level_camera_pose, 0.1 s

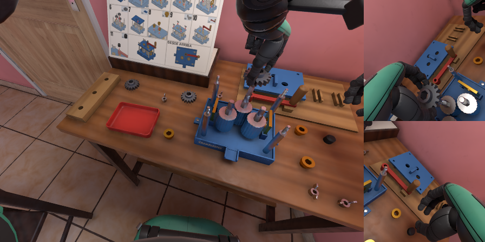R 382 273 234, 0 100 0, 7 0 100, 18, tips 15 30 124, 24 64 125, 6 63 125, -10 40 66, -21 39 60. L 169 234 299, 1 100 1, -65 1 -76, 44, tips 14 -15 125, 23 -74 125, 6 -74 125, -10 -42 56, -22 -42 51. Base. Head 6 46. Camera 1266, -1 81 58, 100 2 0
R596568308500600500507500600018t500500500i500500500m500500500r500500500l500500500 L542558325501600501435501424044t500500500i500500500m500500500r500500500l500500500 B500500500 E500500

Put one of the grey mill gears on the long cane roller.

Ri499499500l500500499 L542560325501600501432501427029t500481497i499509499m501510498
